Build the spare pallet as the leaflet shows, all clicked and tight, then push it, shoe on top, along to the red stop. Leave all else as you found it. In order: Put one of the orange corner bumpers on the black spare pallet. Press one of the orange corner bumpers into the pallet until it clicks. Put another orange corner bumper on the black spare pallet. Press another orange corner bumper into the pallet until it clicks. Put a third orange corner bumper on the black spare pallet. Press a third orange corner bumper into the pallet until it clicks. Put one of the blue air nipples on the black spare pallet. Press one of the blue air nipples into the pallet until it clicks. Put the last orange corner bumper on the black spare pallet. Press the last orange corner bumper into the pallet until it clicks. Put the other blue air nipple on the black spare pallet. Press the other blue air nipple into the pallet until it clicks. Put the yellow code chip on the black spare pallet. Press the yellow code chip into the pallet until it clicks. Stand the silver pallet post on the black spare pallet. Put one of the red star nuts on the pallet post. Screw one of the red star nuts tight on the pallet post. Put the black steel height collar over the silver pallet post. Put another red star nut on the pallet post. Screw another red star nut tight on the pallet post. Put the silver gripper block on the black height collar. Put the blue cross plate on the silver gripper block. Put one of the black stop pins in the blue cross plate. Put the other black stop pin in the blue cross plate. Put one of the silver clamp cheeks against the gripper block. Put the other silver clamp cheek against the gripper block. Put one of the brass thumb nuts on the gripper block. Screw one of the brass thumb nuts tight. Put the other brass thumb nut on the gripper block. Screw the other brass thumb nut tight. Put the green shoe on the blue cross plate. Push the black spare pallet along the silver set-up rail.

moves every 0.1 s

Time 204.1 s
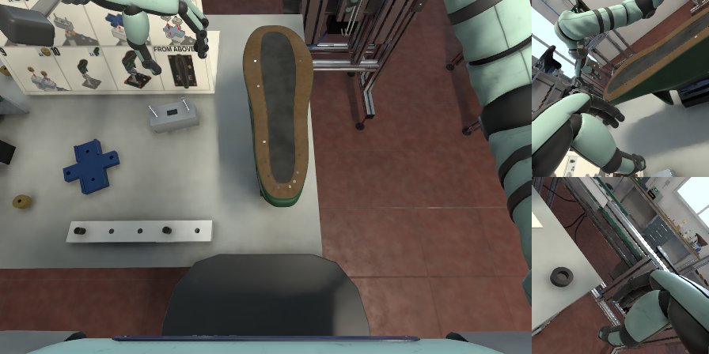C571 R534576371493600498480501598036t513515604i520564606m506564606e583567296 L468562317499600500413500450052t512493604i517428605m503428605e381538281 E500554

R488474520494508520500
R484477525493510525500
R484481527494512527500
R484485527496512528500
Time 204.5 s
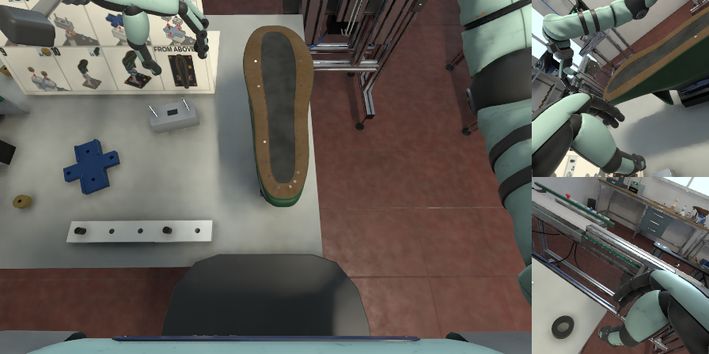C571 R526566382456589492494506600036t513515604i520564606m506564606e575560301 L468562317499600500413500450052t512493604i517428605m503428605e382538281 E500554

R482487529498512529500 L501499499
R481490530499512528500
R482496527500510522500
R484501522501507515500
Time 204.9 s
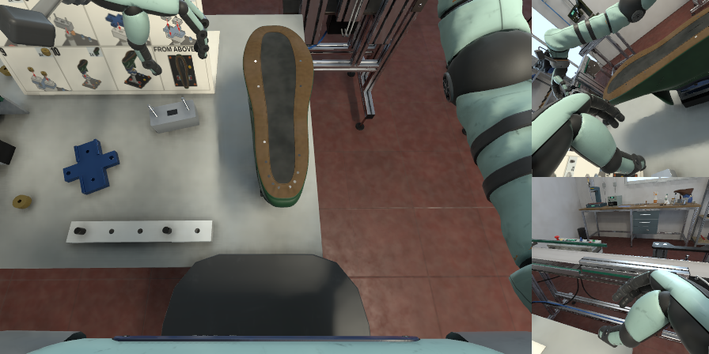C571 R517563395426567498506509599036t513515604i520564606m506564606e565556304 L468562317499600500413500450052t512493604i517428605m503428605e382538281 E500554

R491502512501504508500
hold
hold
hold
